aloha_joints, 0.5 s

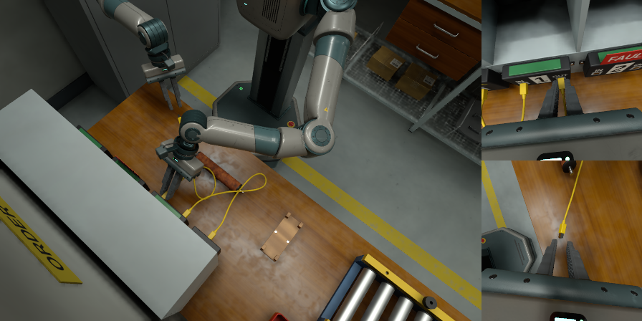R joints 74 32 -75 118 -106 83 19, 551 -36 54, 16 31 -94, 90 -44 0, 22. L joints 72 31 -68 90 -134 82 54, 805 185 71, 57 1 -82, 1 -100 0, 14. Torso joints 692. Base. Camera 908 499 965, -34 -22 -91, -64 77 6
[1.260, 0.542, -1.187, 1.575, -2.336, 1.426, 0.942, 0.11, 1.295, 0.560, -1.305, 2.058, -1.846, 1.447, 0.331, 0.17, 0.692, 0.000, 0.000, 0.000]

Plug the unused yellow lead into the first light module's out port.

[1.249, 0.556, -1.186, 1.616, -2.364, 1.423, 0.968, 0.00, 1.295, 0.561, -1.305, 2.061, -1.846, 1.447, 0.333, 0.17, 0.692, 0.001, 0.000, -0.001]
